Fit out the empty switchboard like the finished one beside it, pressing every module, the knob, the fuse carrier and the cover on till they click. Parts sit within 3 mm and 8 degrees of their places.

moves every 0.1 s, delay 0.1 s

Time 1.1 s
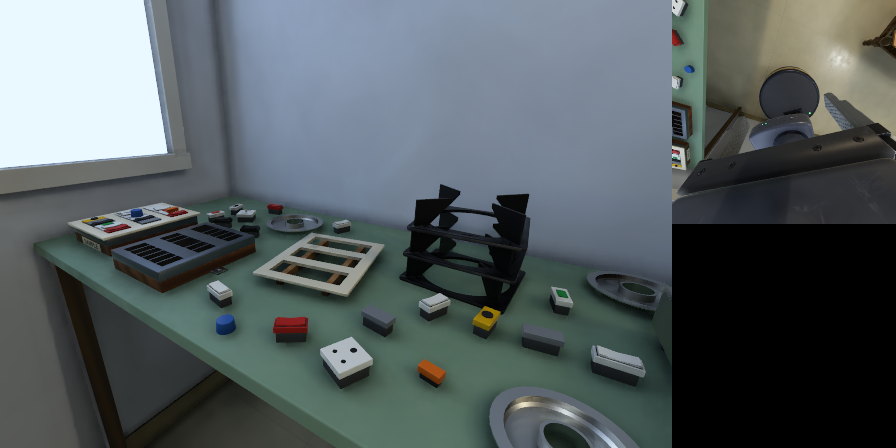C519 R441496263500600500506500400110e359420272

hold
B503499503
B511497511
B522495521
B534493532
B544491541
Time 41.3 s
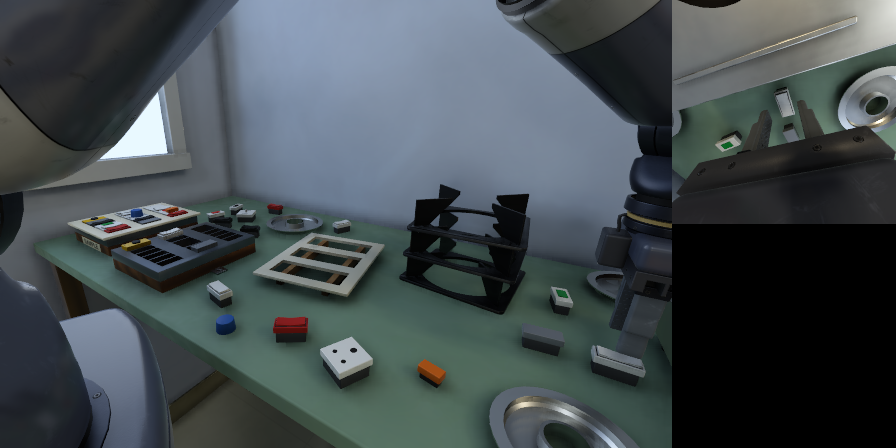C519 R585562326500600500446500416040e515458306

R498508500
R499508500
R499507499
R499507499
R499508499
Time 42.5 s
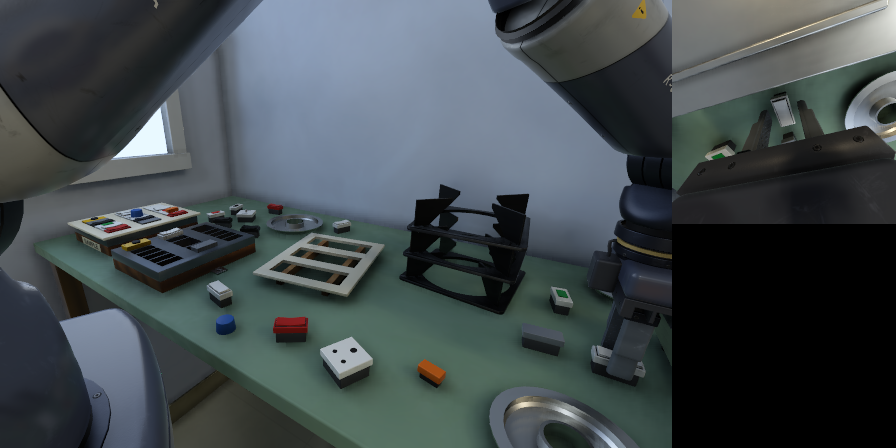C519 R584569326500600500446500416040e517461307

R500499499500499500473
hold
R500499499500500500500
hold
hold
hold
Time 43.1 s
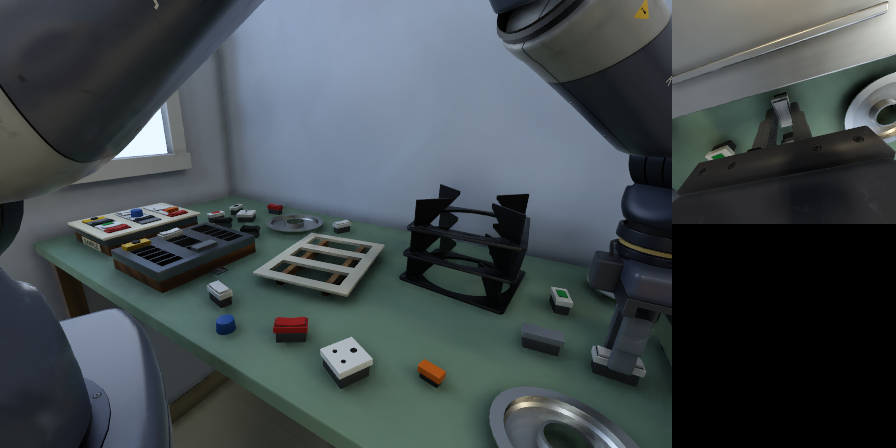C519 R585569326500600500446500416021e517462307

R499489499
R498477500
R494463503500497500500
R486456508500493500500
R472459516500489500500
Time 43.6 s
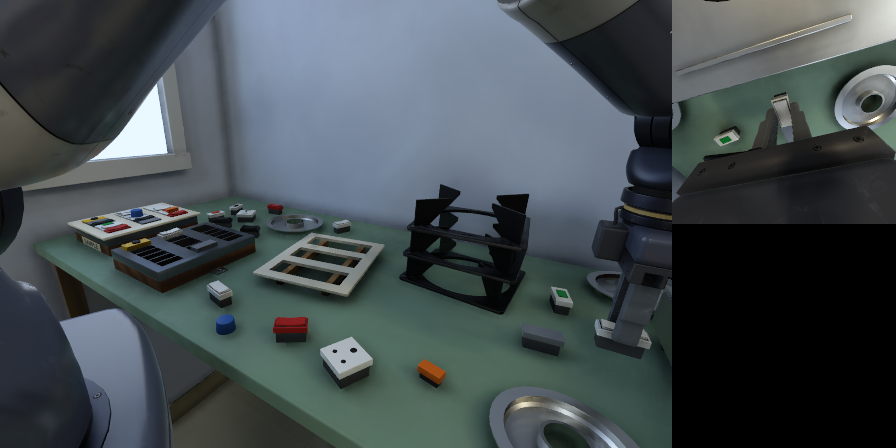C519 R583557327500600500449500414021e514457306

R459467525500486500500
R451476530500485501500
R449482531500485501500
R448486531500486500500
R447488532500485500500
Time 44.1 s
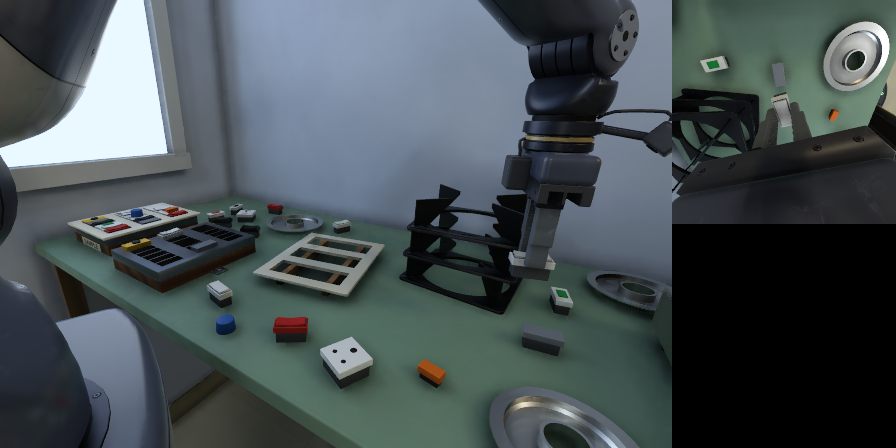C519 R560543341500600500473500404021e496441310

R447490532500485501500
R447492532500486501500
R447493532500486501500
R446494533501485500500
R448496532501485500500
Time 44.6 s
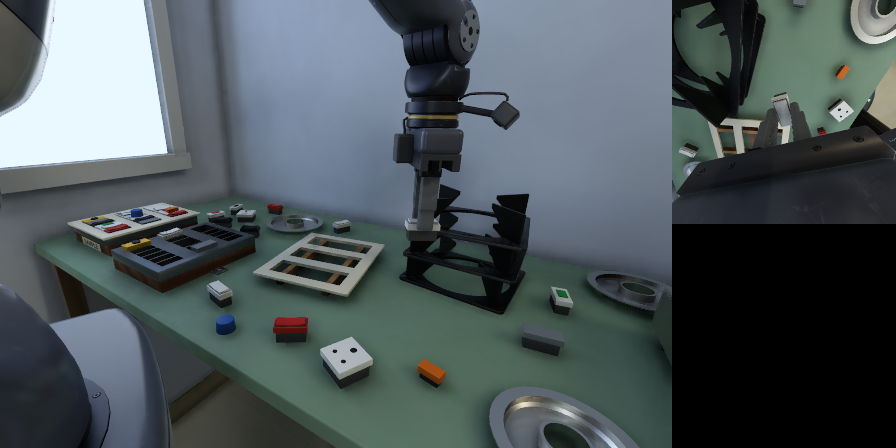C519 R531538360500600499501499400021e479432314

R448497532500485501500
R448497532500485501500
R446498533500485501500
R447499532501485501500
R448500532501485501500
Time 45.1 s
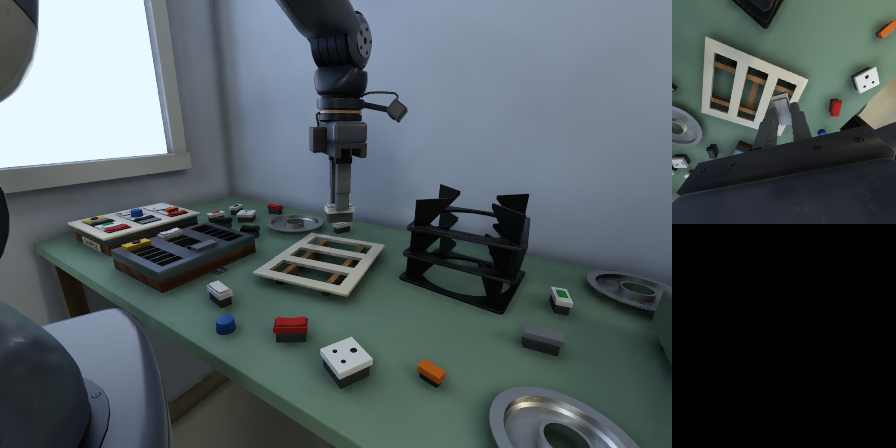C519 R502537378500600499529499404021e466429318

R448501532501486500500
R446503534500485500500
R447504533500485501500
R449505532500486501500
R448506532501486501500
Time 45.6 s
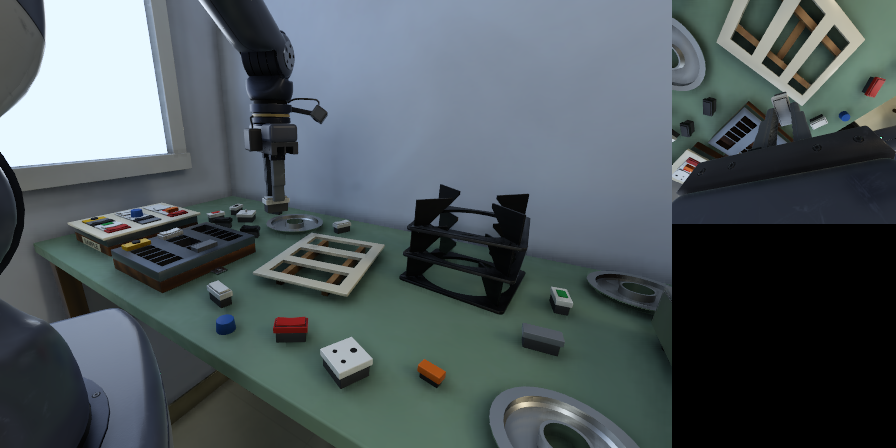C519 R473538396500600499554499416021e456431327

R448508532501485500500
R449511531501485500500
R450514531500485501500
R454519529500486501500
R460522525501487501500
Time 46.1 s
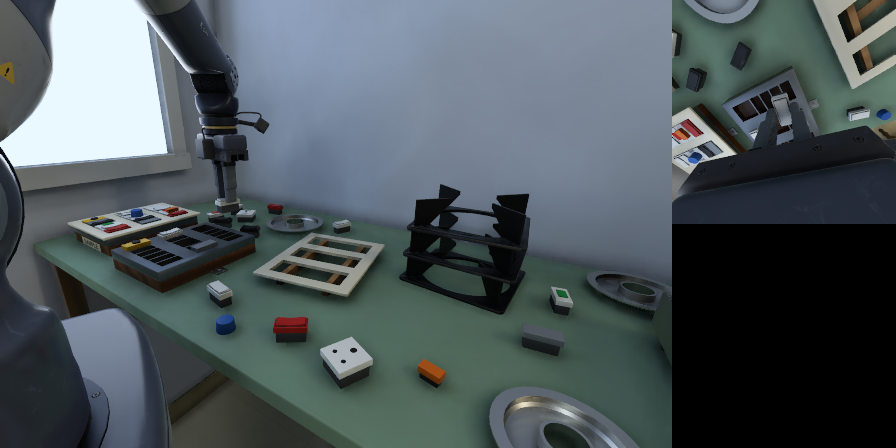C519 R445545414500600499576499435021e445439341

R474522516501490500500
R487520508500493500500
R495512503
hold
hold
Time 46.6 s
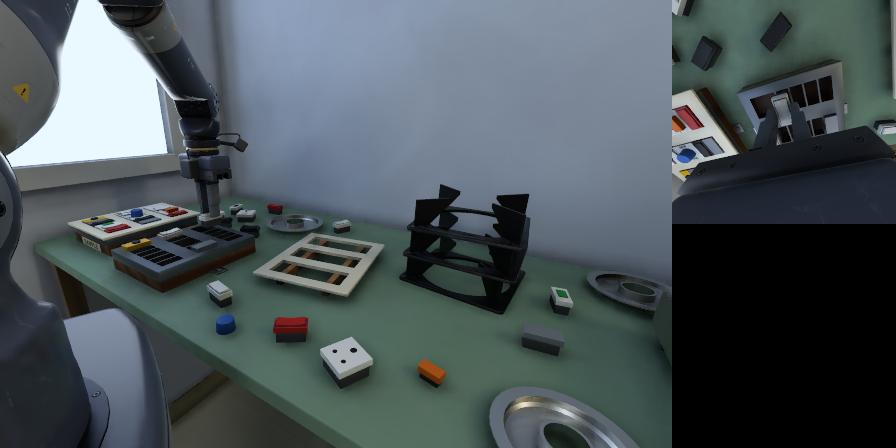C519 R434554420500600499584499445021e439447350

hold
hold
hold
R502499498
hold
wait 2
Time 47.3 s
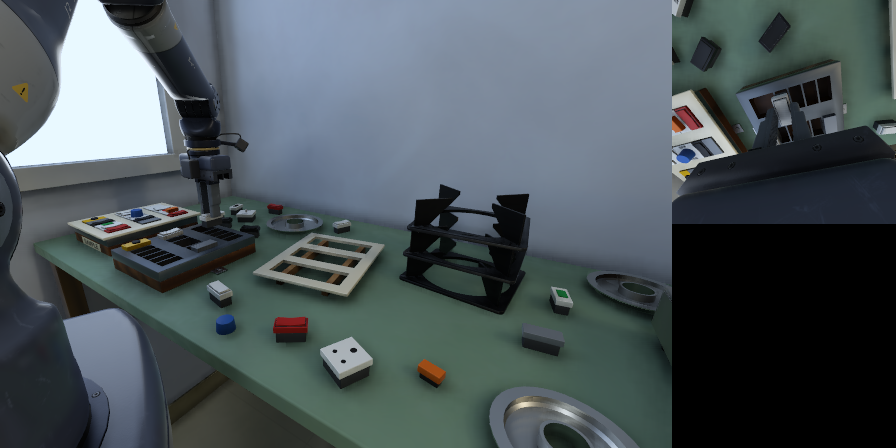C519 R435554420500600499584499445021e439447350

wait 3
R501503498
R501506498
R501508499
R500508499
R500509499
R500510499
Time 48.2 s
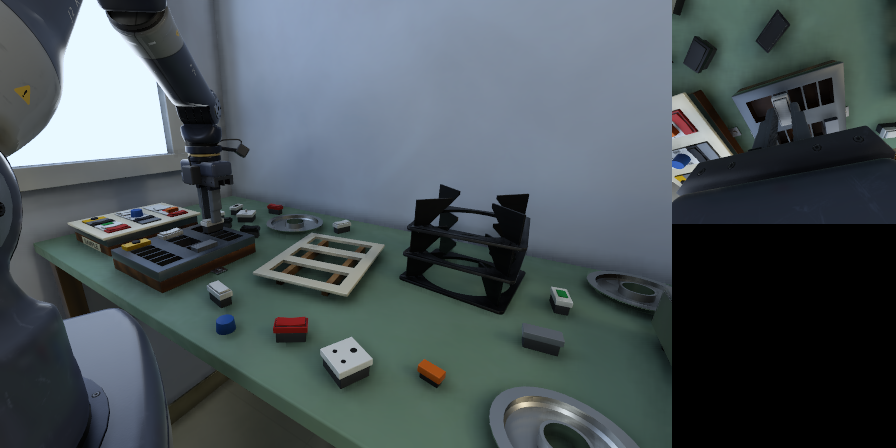C519 R435558420500600499584499445021e439448351

R501513499
R501515499
R501517499
R501521499
R502517499
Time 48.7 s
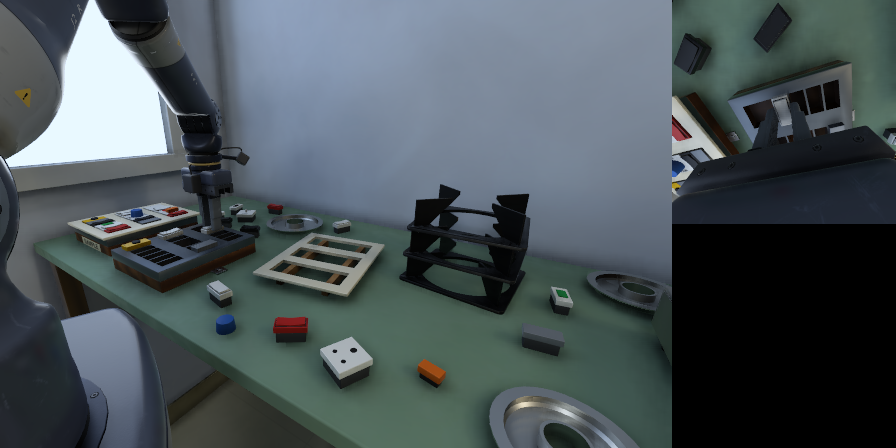C519 R435562420500600499584500445022e439451353

hold
hold
R501507499
R501500499
R501498499
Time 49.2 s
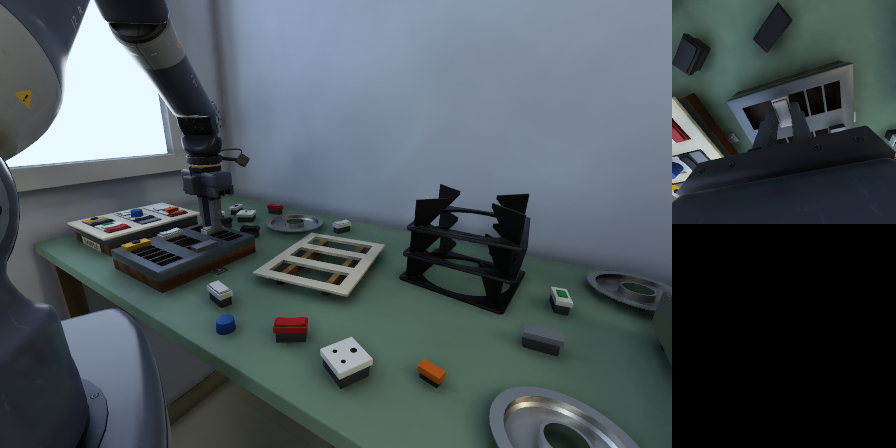C519 R435563420500600500584500445021e439451353

hold
hold
R502498499500500500510
hold
hold
hold
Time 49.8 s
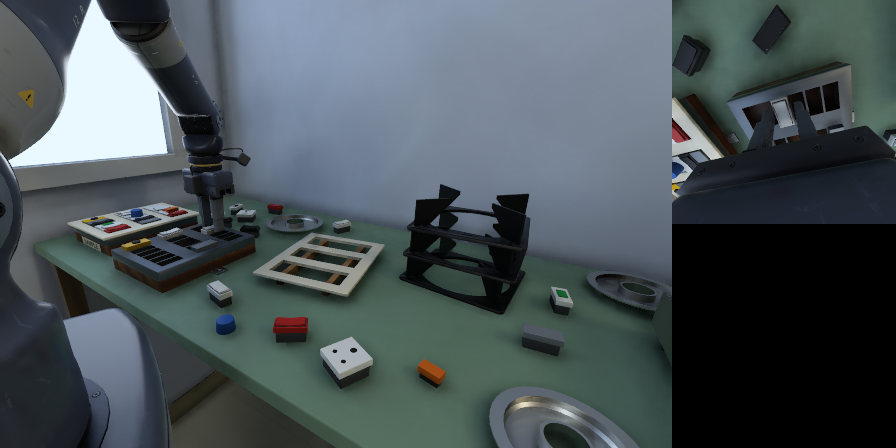C519 R435562420500600499584500445031e439450353

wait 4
R499500499
hold
hold
hold
R502489497500498500532
R506480492500496500500
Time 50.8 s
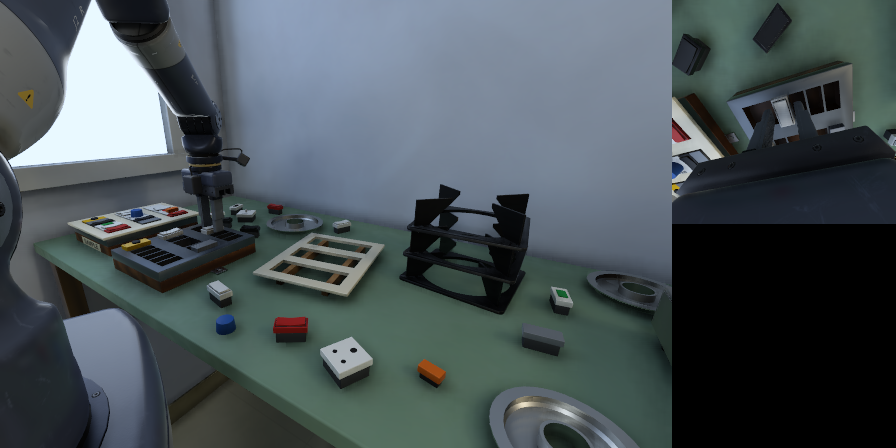C519 R435562419500600499584500445031e439450353

R517479477501492500500
R529483461500487500500
R537487451500484500500
R539491449500483500500
R540494447500482500500
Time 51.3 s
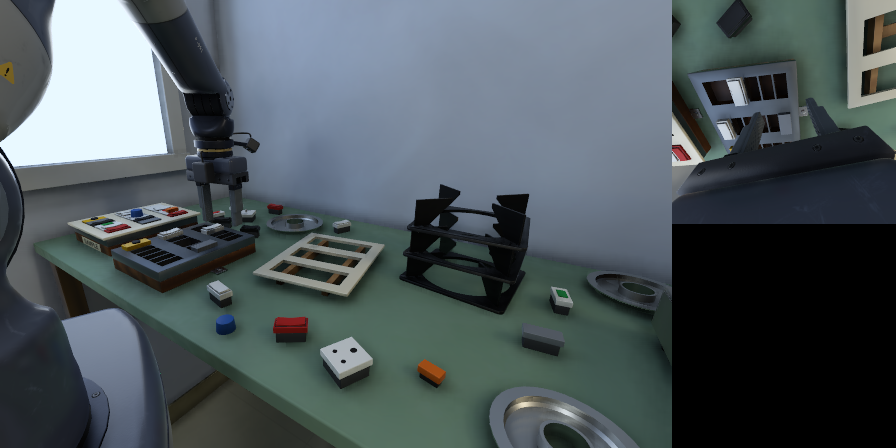C519 R448553402500600500593500464063e445439341

R541496446500482499500
R541499447500483499500
R541500446499483499500
R541501447499483500500
R541502447500482500500
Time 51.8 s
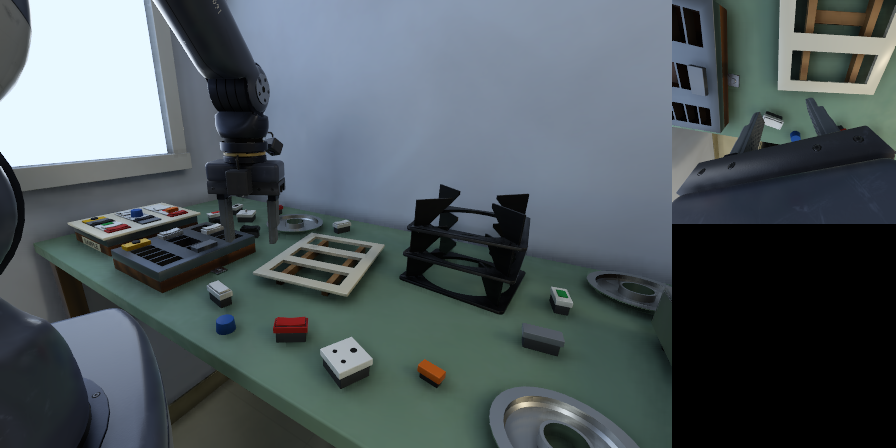C519 R470552374500600500600500497063e454429322

R542503446500482499500
R540504448500483499500
R541506447499483499500
R541508447499482499500
R539511450499483499500
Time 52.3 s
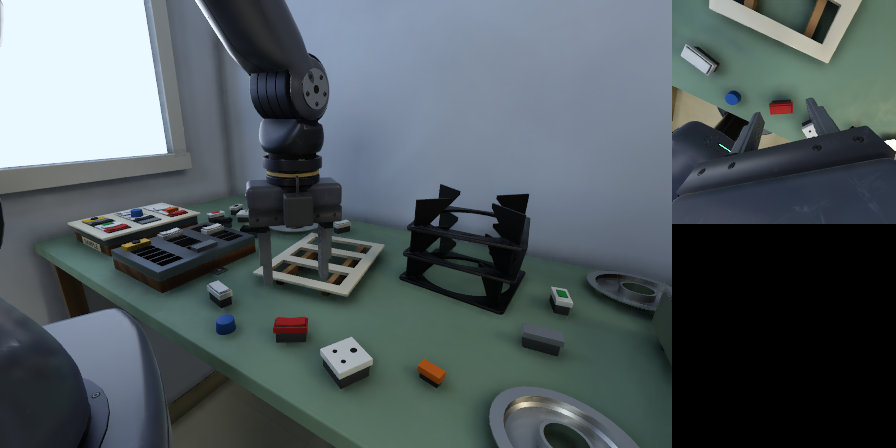C519 R492554345500600500595500530063e461425309

R535514456500485499500
R526517467500488499500
R516517480499492499500
R508510491499496499500
hold
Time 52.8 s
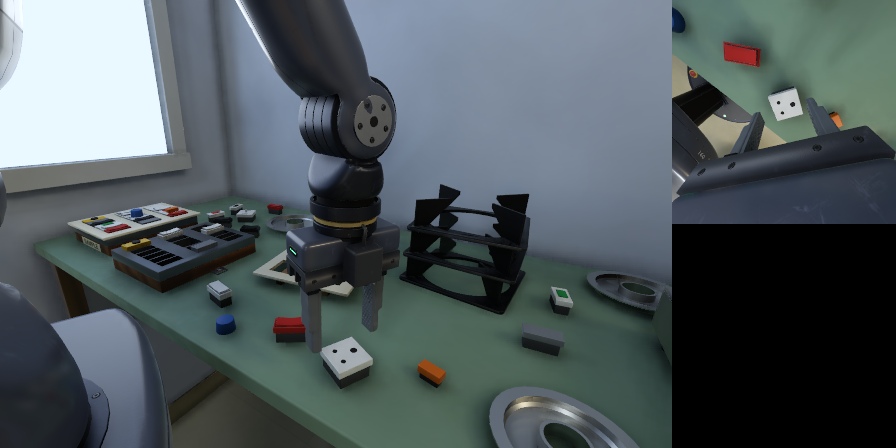C519 R506562327500600500587500550063e473427305

hold
hold
hold
hold
R501500501
hold
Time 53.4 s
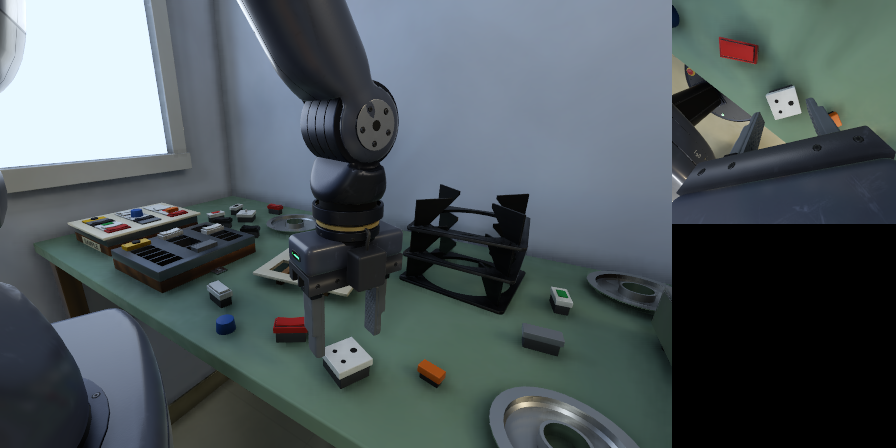C519 R506562327501600500586499550063e474428306

hold
hold
R500504500
R500508500500499500500
R501509500
R500509500
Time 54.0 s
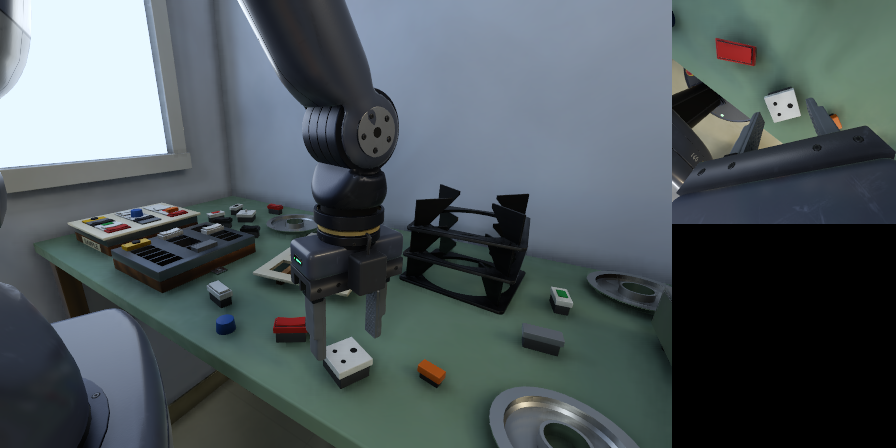C519 R507564328501600500586499551063e476429307

R500509500
R500509499
R500505499
hold
hold
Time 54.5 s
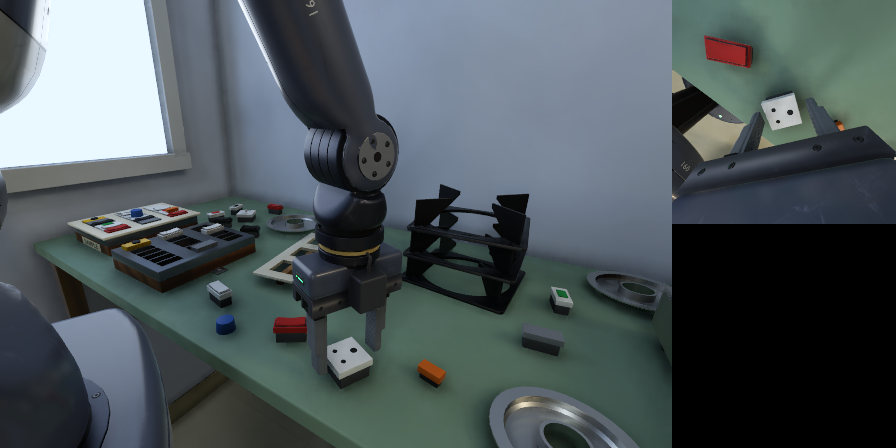C519 R507569328501600500586500551063e480431310

hold
R500500500500500500469
hold
hold
hold
hold
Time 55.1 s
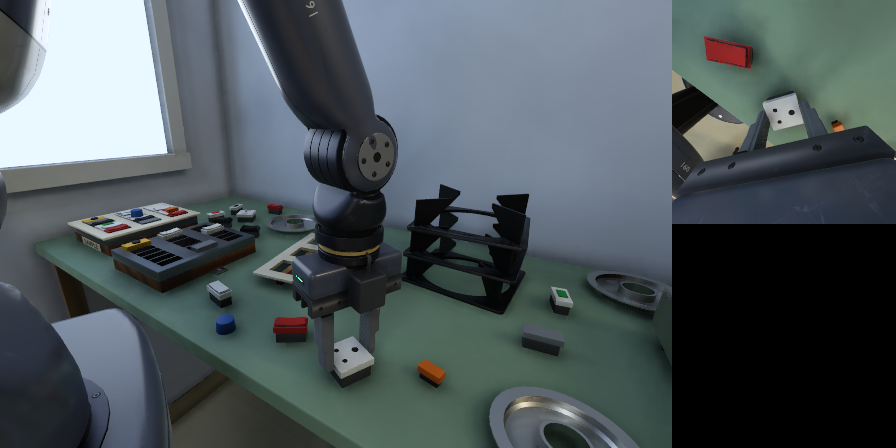C519 R507569328501600500586500551045e480431310

hold
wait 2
R499490500
R496479503500499500500
R487470515500497500500
R476468529500495500500
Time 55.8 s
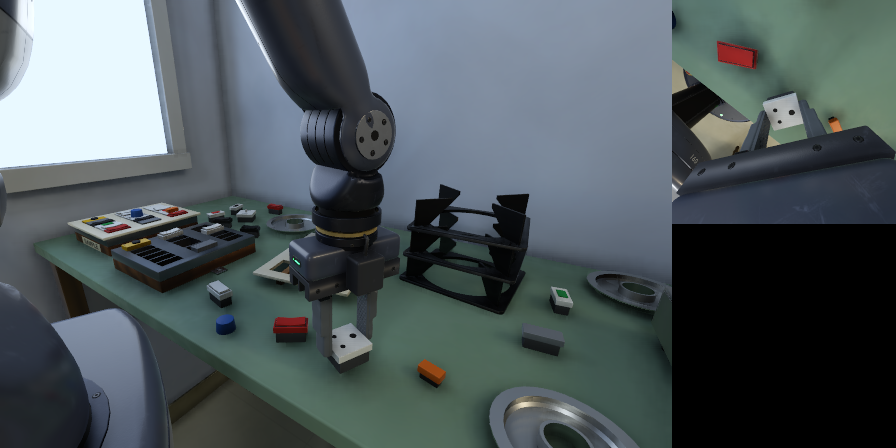C519 R505563329501600500585500552044e475429308

R467472540500494500500
R463479545500494501500
R460484548501493501500
R460487548501493501500
R460490549501494501500
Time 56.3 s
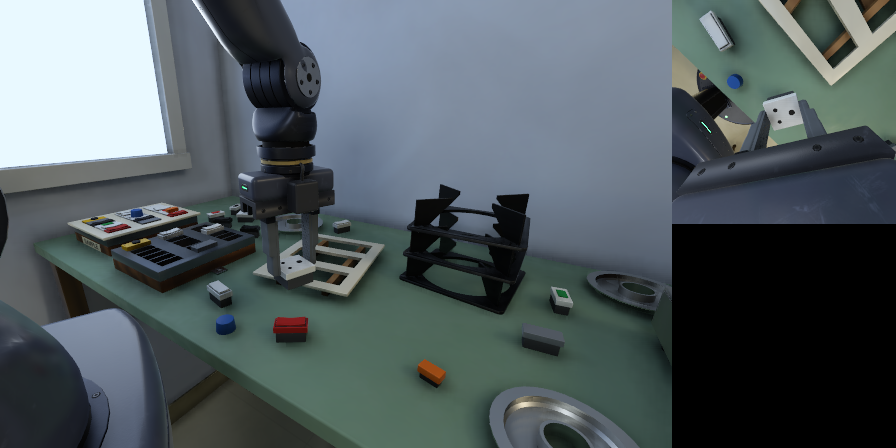C519 R486550352501600499579499562044e459424308

R459492550500494501500
R459494550500493501500
R458495552501493501500
R459497550501494501500
R458498551501494501500
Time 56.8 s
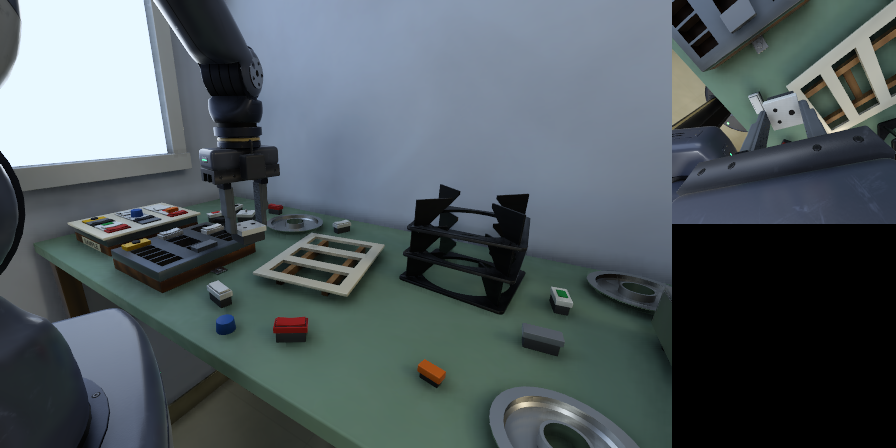C519 R464546380501600500571500571044e452427319

R459500550501493501500
R459501551500493500500
R460503550500494500500
R460506549501494501500
R461510547501494501500
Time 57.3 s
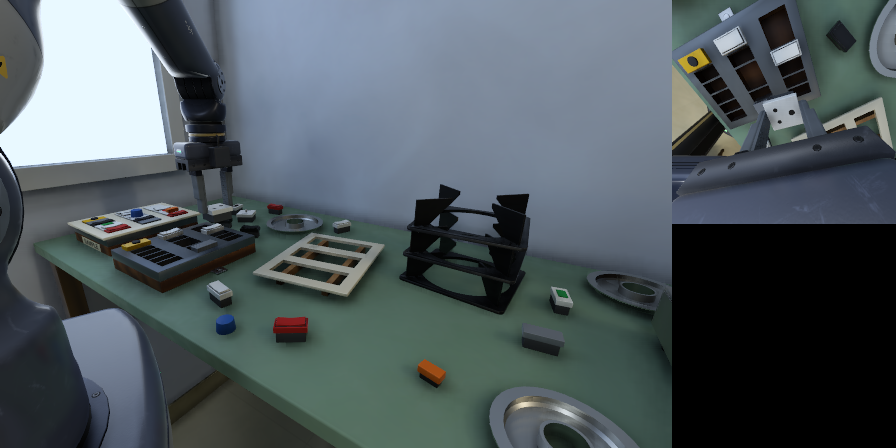C519 R442547408501600499562500579044e443436337

R466513542501494500500
R475516531501495500500
R487516517
R495510507500499501500
R499503501
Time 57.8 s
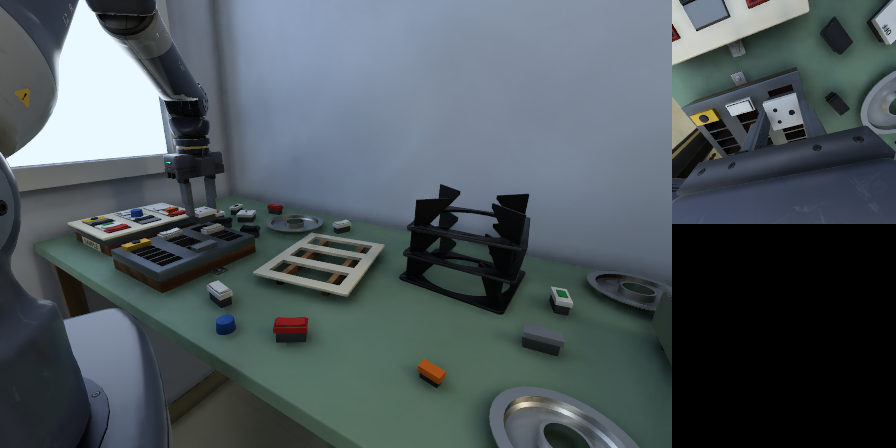C519 R428555424501600500555500583044e436450352

hold
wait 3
R500499498
hold
hold
hold
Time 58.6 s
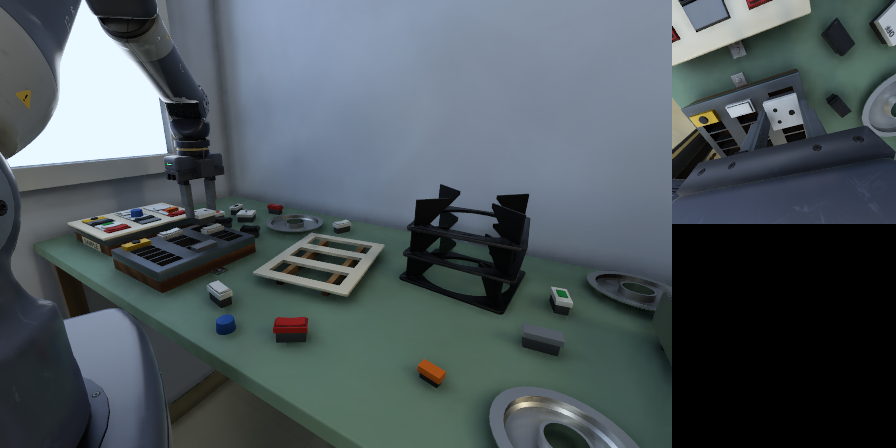C519 R428555424500600500555500584044e436450353

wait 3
R500502499
R500506499501499500500
R500508499
R500508499500500500500
R500509499
R500510499
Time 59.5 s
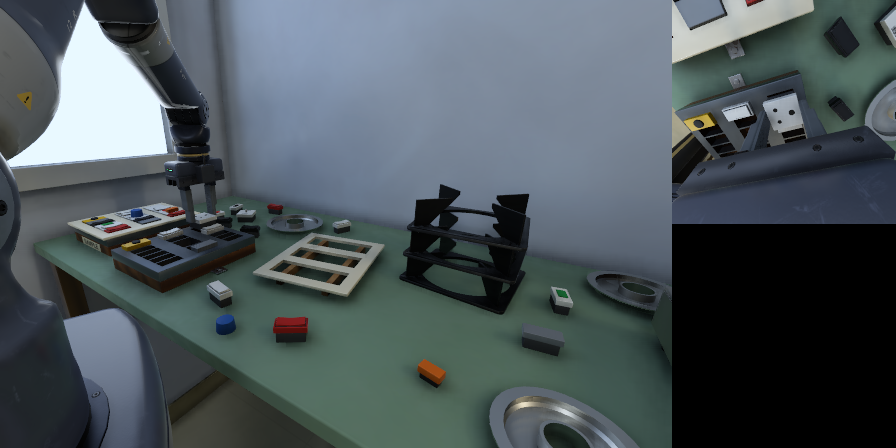C519 R428558424500600500554500584044e435452354

R500511499
R501514499
R501518499
R501519499
R501518499
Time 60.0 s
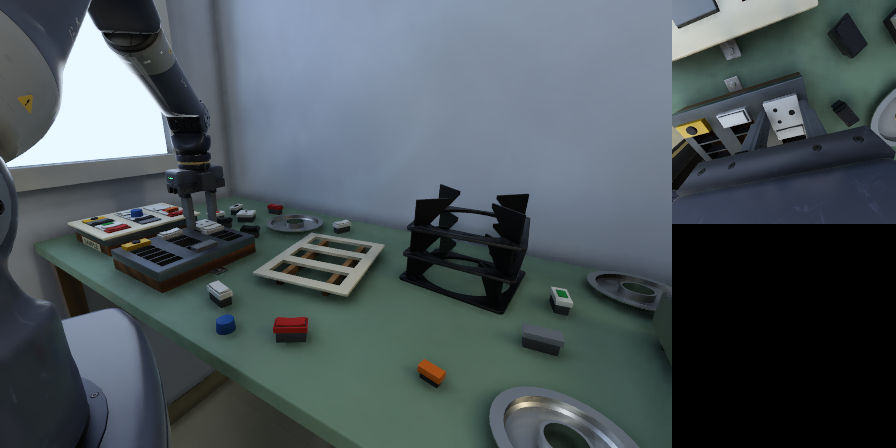C519 R427562424500600500554500584044e435454356

hold
hold
R501507499
R501500499
R501498499
hold
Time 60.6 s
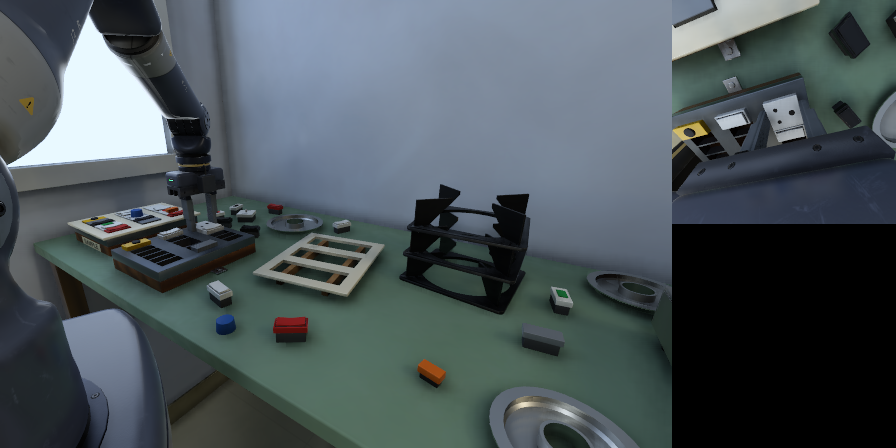C519 R427563424500600500554500584044e435454356

hold
R501498499500500500510
hold
hold
hold
hold
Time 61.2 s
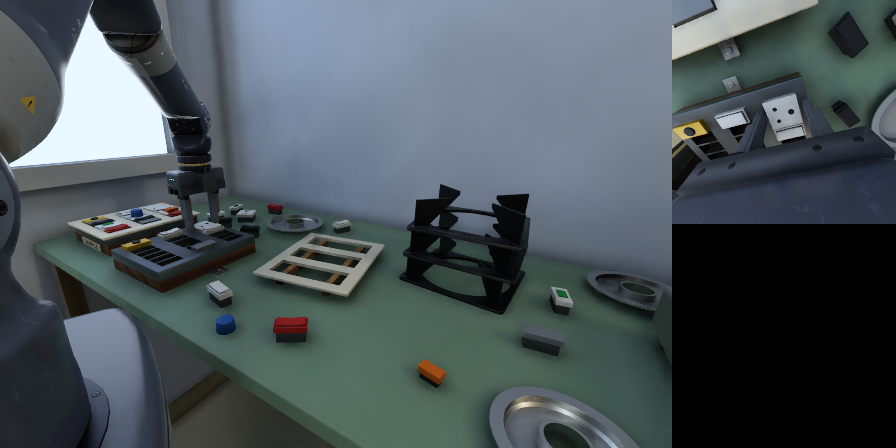C519 R428563424500600500554500584054e435454356

hold
R500489498500501500509
R503478497500503500500
R513467491500507500500
R525461484500511500500
R538463476500514500500
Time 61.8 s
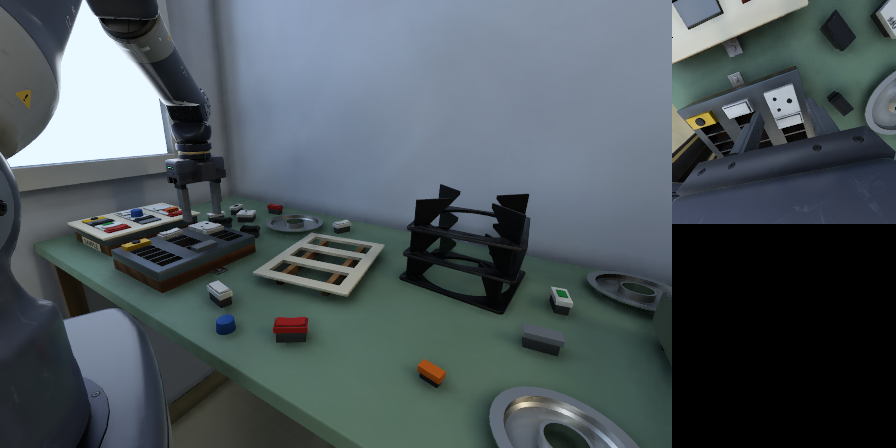C519 R430554423500600500559500581063e437449352

R546471470500515500500
R552477468500515500500
R553481467499515500500
R553485466499515500500
R554488466500515499500
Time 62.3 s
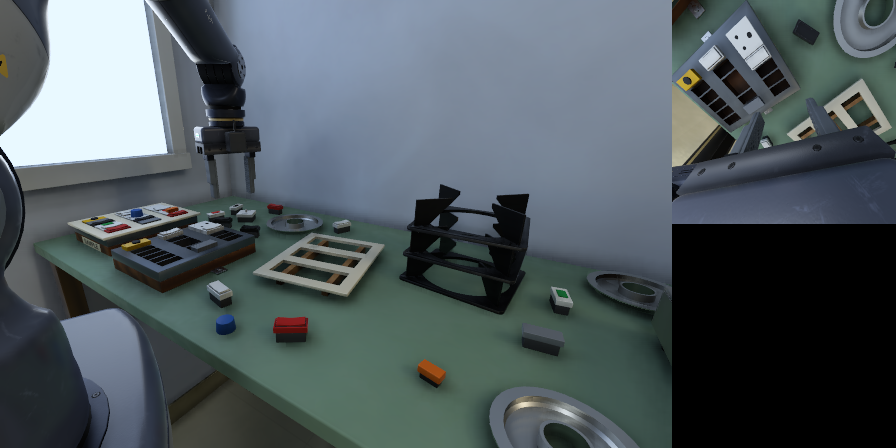C519 R455539408500600500578500562063e448435336

R555490466500515499500
R554492466499515500500
R555493465499516500500
R554494466500515499500
R555495465500515499500
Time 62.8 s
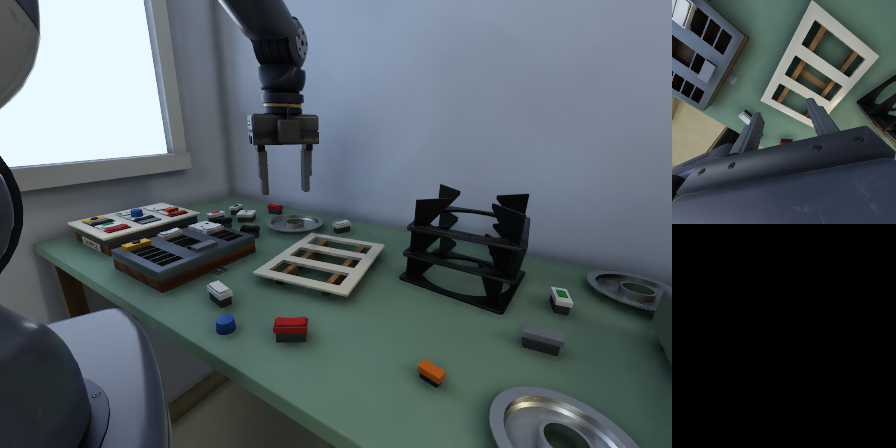C519 R484534390500600500593500537063e458429323

R555496465500515500500
R556497466500515500500
R556498466499515499500
R554499466499515499500
R555500466500515499500
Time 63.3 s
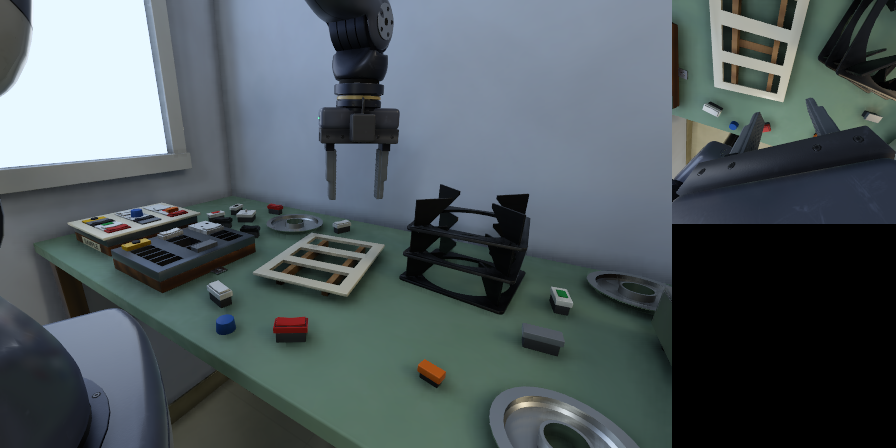C519 R514532371500600500600500509063e468429315

R555500467500515499500
R555501466500516500500
R554502466500515500500
R555503466499515499500
R555505466499515499500
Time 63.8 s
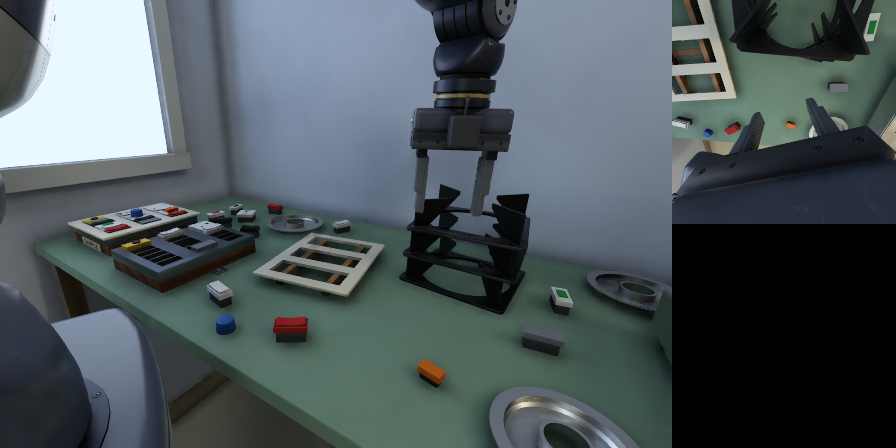C519 R544533353499600500598501480063e482433311

R552509467500515499500
R543521472500513500500
R530534481500509500500
R517547491
R505552497500501499500
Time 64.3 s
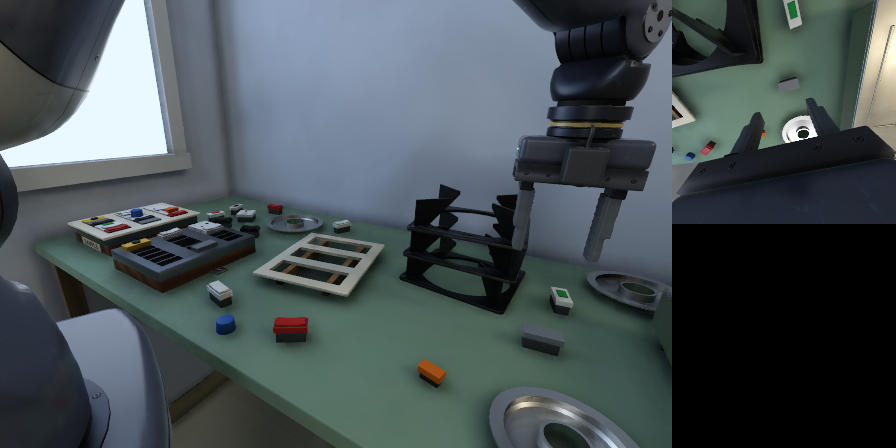C519 R569542337499600500590501457063e500443309

R499545500
R498531500
R499515500
hold
hold
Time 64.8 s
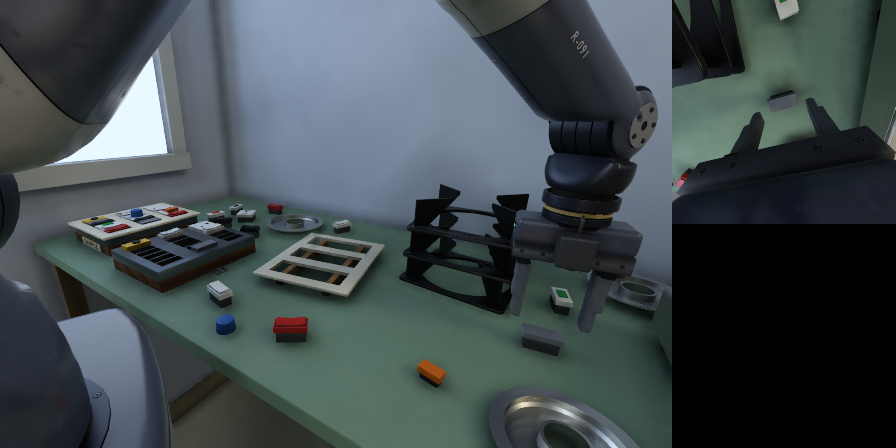C519 R570563337500600500590500456063e508452312

hold
hold
hold
R498499500
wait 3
R499503500
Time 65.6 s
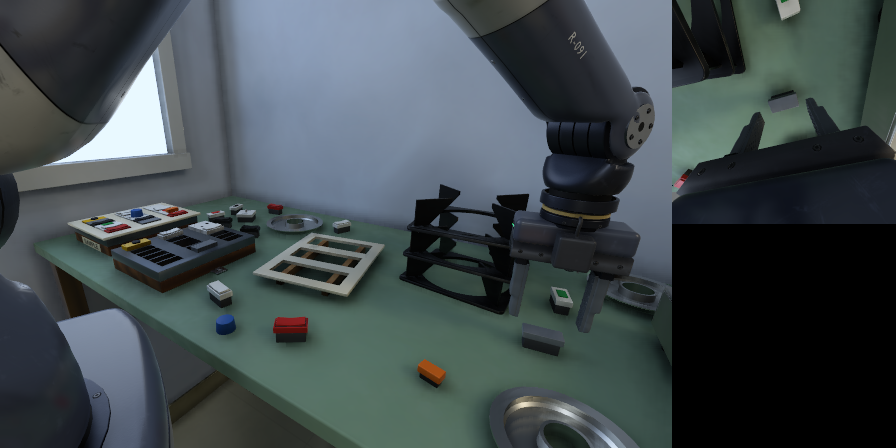C519 R570562337500600500590500456063e507452312

R499507500
R499510500
R499509500
R499509500
R499508499
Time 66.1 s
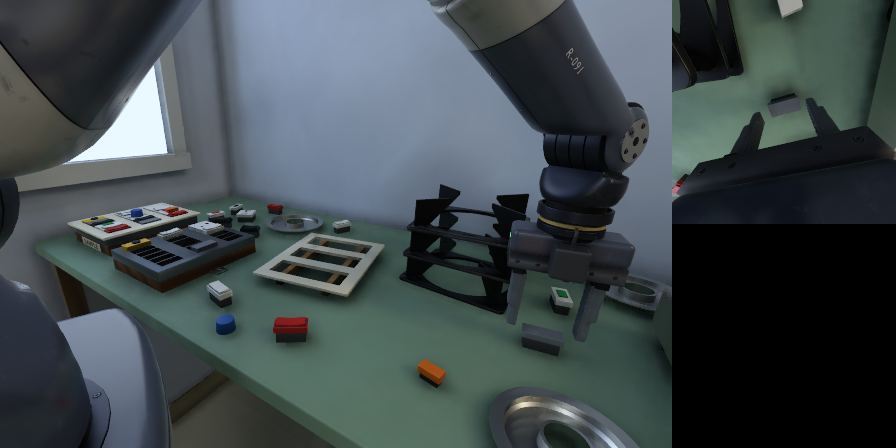C519 R570566337500600500590500456063e509453312

R499505499
hold
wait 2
R500499499500500500469
hold
hold
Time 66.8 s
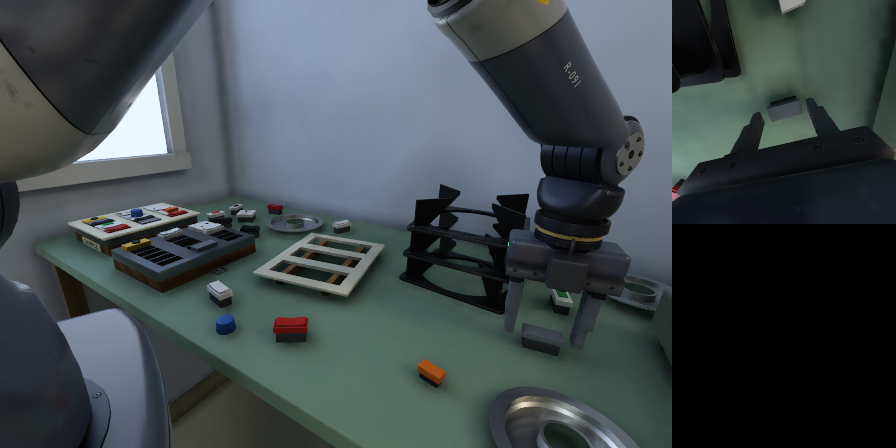C519 R570569337500600500590500456063e510455313

hold
hold
hold
hold
hold
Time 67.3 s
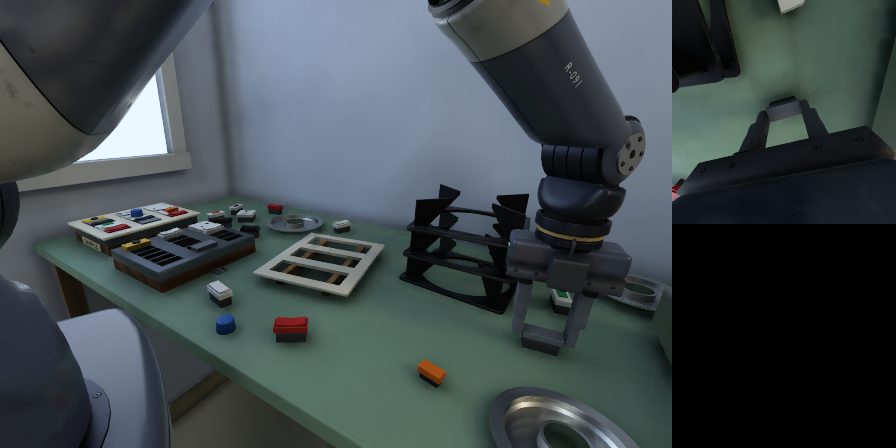C519 R570569337500600500590500456045e510455313

hold
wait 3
R498489500500499500500
R496477501500498500500
R487465504500494499500
R476459508500489500500
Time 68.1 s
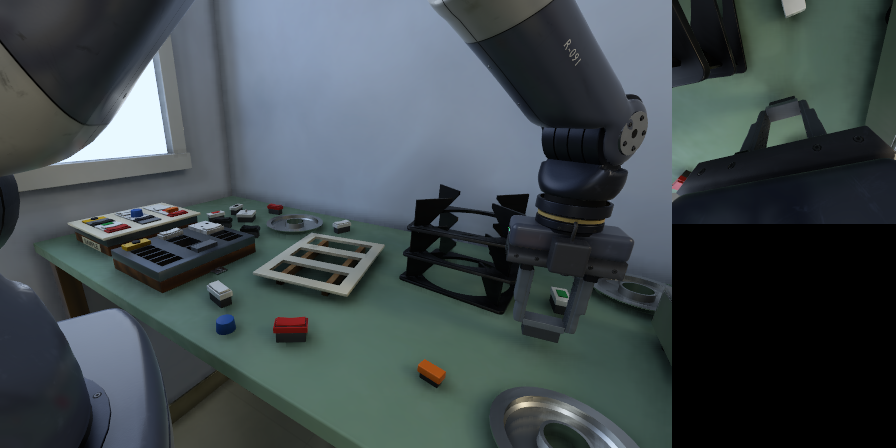C519 R569562338500600500591500458044e508452312

R462458512500486500500
R451464516500486500500
R445471518500486500500
R444477519500486501500
R442481519500486501500
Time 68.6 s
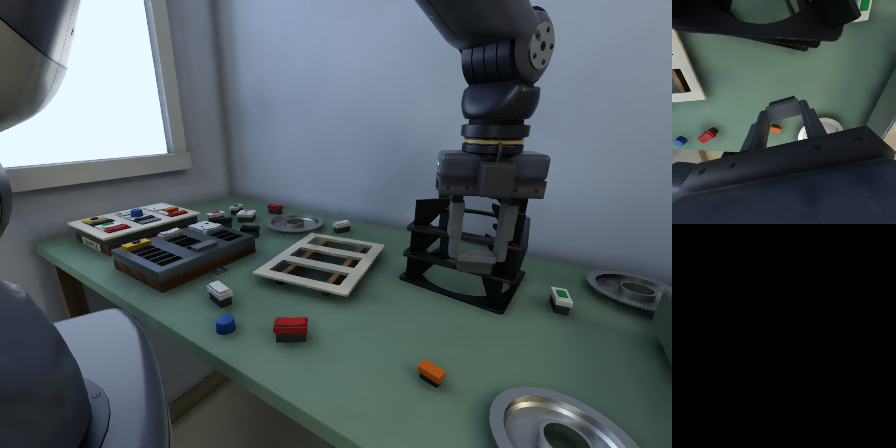C519 R545543346501600500598499483044e488435311

R441484520500486501500
R440486520500485501500
R440489521500485501500
R440491521500486500500
R440493521500486500500
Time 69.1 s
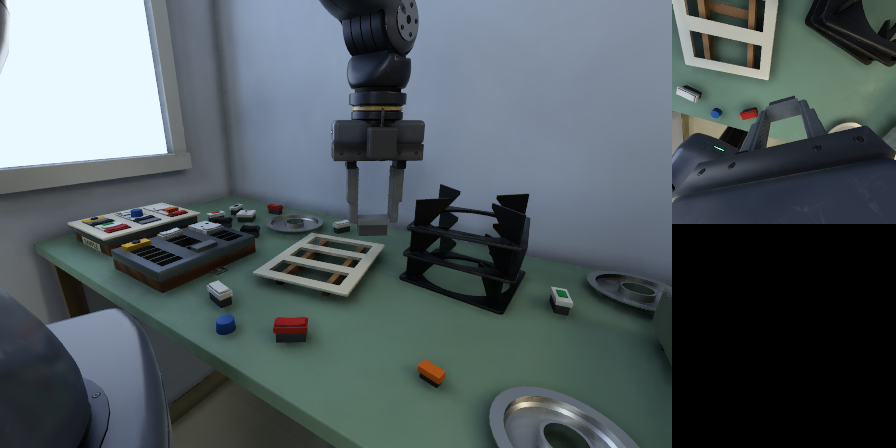C519 R513535357501600499599499510044e467426309

R439494521501486501500
R439496521501486501500
R439497521500485501500
R440499521500486501500
R440501521500486501500
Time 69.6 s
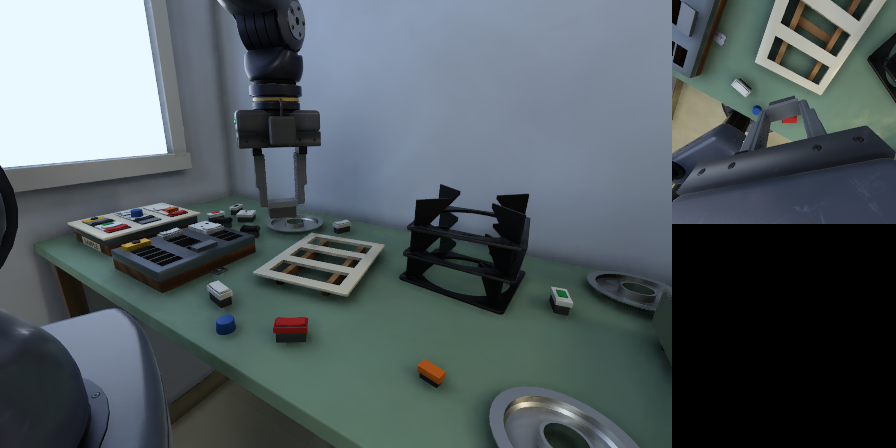C519 R480533369501600499593499536044e453423306

R441502521500486501500
R440504522500486501500
R439506522501486501500
R439508522501485501500
R441511521500485501500
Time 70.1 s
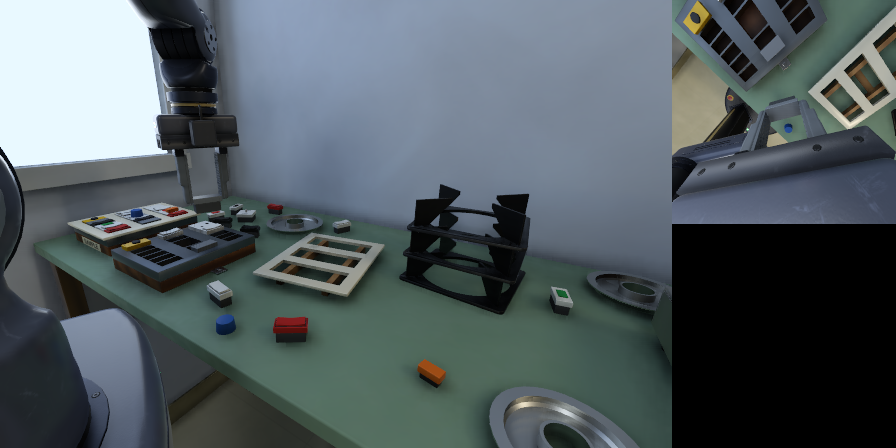C519 R447535380501600500580499560044e445424312

R442515521500486501500
R443519521500486501500
R448526519500486501500
R456532516501487501500
R471531511501490501500
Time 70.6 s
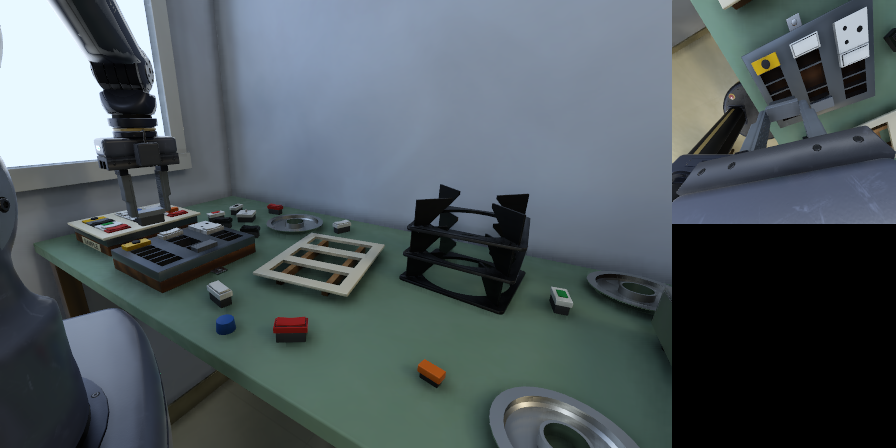C519 R417546391501600499561500579044e434430327

R486524505501494500500
R496514502
R500505500500499500500
R501501500
hold
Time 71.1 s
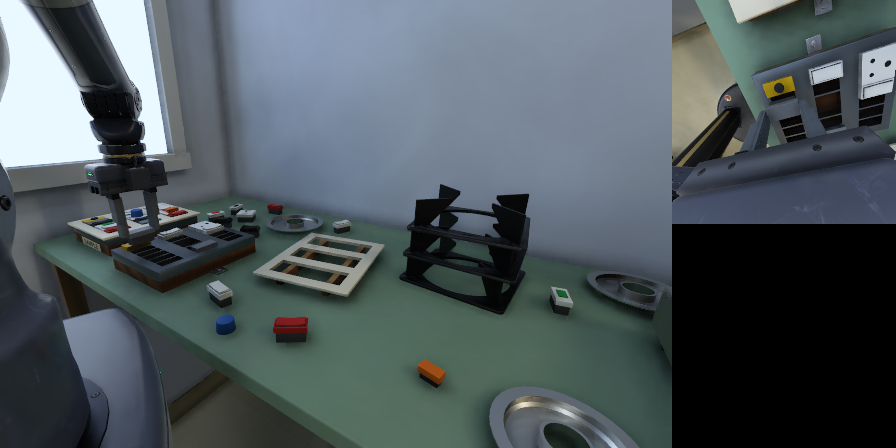C519 R411555393501600500555500584044e429436335

hold
hold
hold
R501500499
hold
hold
R501499499
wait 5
R500503500
R499506501
